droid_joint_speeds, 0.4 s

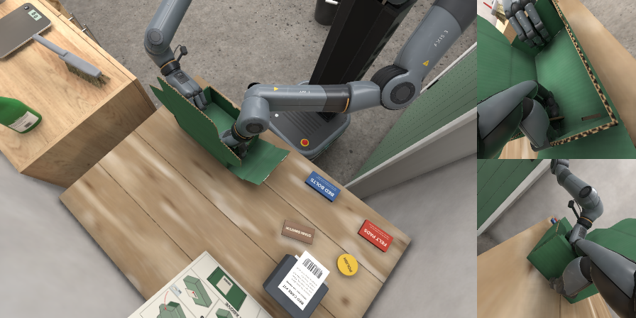R joints 50 38 -56 53 130 -61 -108, 615 -127 21, 20 36 -91, -16 93 33, 13, tips 16 37 122, 25 65 123, 6 66 122, -14 67 120. L joints 35 19 -43 75 29 -63 -23, 625 84 3, 14 37 -92, -49 83 26, 0, tips 13 -29 109, 24 -42 101, 6 -45 64, -14 -43 56. Torso joints 710. Base. Camera 782 320 754, -20 -27 -94, -76 64 -2

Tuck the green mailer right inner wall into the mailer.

[0.00, 0.00, 0.00, 0.00, 0.00, 0.00, 0.00, 1.00, 0.000, 0.000, 0.000, 0.000, 0.000, 0.000, 0.000, 0.000, 0.000, 0.000, 0.000, 0.000, 0.04, 0.01, 0.03, 0.05, 0.00, -0.06, 0.02, 1.00, 0.000, 0.000, 0.000, 0.000, 0.000, 0.000, 0.000, 0.000, 0.000, 0.000, 0.000, 0.000, 0.000, 0.000, 0.000, 0.000]
